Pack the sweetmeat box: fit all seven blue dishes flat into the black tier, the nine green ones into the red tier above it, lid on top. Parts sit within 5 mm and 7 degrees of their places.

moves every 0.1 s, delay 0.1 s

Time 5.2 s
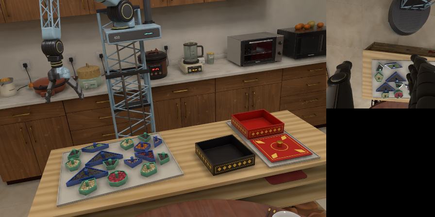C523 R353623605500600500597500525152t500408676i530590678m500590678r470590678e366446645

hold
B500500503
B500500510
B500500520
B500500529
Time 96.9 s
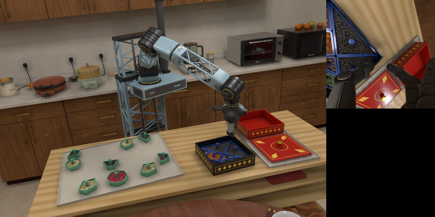C523 R577669562513592537545461581033t500471676i530623658m500527678r470624657e483557597

R511499525508518496500i500502498
R511499526507517495500
R511499526507517494500
R511498526507517494500
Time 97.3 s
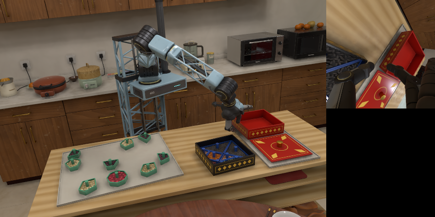C523 R582668573528587541561451562033t500471676i530623659m500527678r470625657e476554598

R511498526506517493500
R511499526505517493500
R510499526505518493500
R511499527505517492500
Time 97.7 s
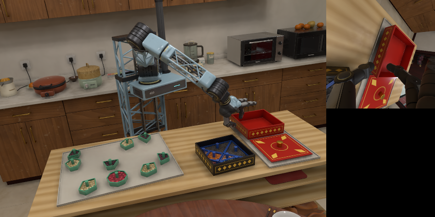C523 R587668584546580539570441539033t500471676i530623659m500527678r470625657e468550599

R511500526504516492500
R510501523503515493500
R508503519502513494500
R505504514501509495500
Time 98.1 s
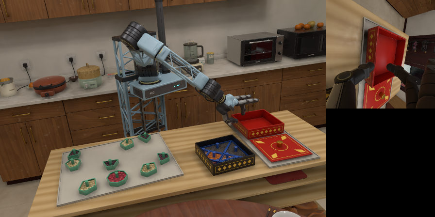C523 R591668595561573531571432519033t500471676i530623659m500527678r470625657e461549601

R502504506
R501502502500501499500
hold
hold
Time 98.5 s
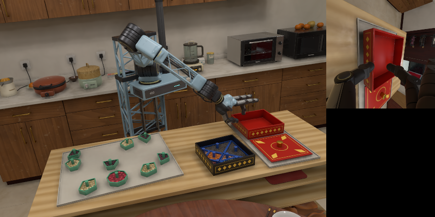C523 R592669598565571527570430514033t500471676i530623659m500527678r470625657e458550600

R500506500501500499500
R500513501
R500517500501500500500
R500518500
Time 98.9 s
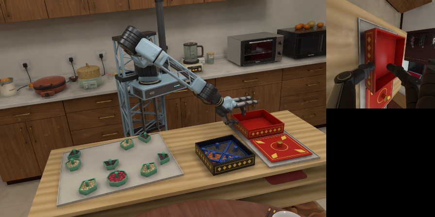C523 R592673598566570528570429513033t500471676i530623659m500527678r470625657e457553598

R500518500
R499518500
R500516500
R500514500
